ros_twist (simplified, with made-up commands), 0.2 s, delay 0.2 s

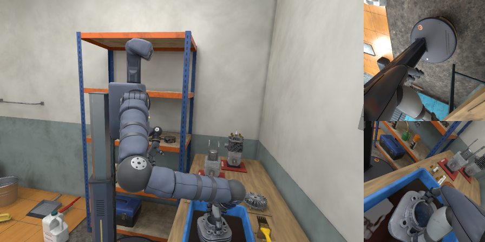R 380 -403 98, 0 0 -100, 7 100 0, 81, tips 15 -1 124, 24 94 125, 7 95 125, -10 40 66, -22 39 59. L 199 150 119, 26 -88 -40, 57 -20 80, 96, tips 15 12 123, 21 -106 124, 4 -106 125, -13 -107 122, -28 -104 102. Base. Camera 116 -969 602, 20 96 -18, 98 -19 5

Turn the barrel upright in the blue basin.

right_twist: {linear: {x: 0.000, y: -0.001, z: 0.058}, angular: {x: 0.00, y: 0.00, z: 0.00}}
right_gripper: {position: 0.081}
right_thumb: {thumb_x: 0.000, thumb_y: 0.000, thumb_z: 0.000}
right_index: {index_x: 0.000, index_y: 0.000, index_z: 0.000}
right_middle: {middle_x: 0.000, middle_y: 0.000, middle_z: 0.000}
right_ring: {ring_x: 0.000, ring_y: 0.000, ring_z: 0.000}
right_little: {little_x: 0.000, little_y: 0.000, little_z: 0.000}
left_twist: {linear: {x: 0.000, y: 0.000, z: 0.000}, angular: {x: 0.00, y: 0.00, z: 0.00}}
left_gripper: {position: 0.096}
left_thumb: {thumb_x: 0.000, thumb_y: 0.000, thumb_z: 0.000}
left_index: {index_x: 0.000, index_y: 0.000, index_z: 0.000}
left_middle: {middle_x: 0.000, middle_y: 0.000, middle_z: 0.000}
left_ring: {ring_x: 0.000, ring_y: 0.000, ring_z: 0.000}
left_little: {little_x: 0.000, little_y: 0.000, little_z: 0.000}
cmd_vel: {linear: {x: 0.000, y: 0.000}, angular: {z: 0.00}}
